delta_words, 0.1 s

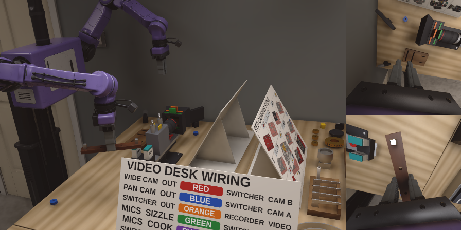R -244 516 1053, -1 100 -1, 9 -1 -100, 27. L -82 433 1631, 0 100 0, -37 0 -93, 15. Base. Camera 755, -3 37 93, 100 8 0

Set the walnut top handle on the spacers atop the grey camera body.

R right 31 up 8 away 64 ccw 14 close 10 L right 0 B500500500
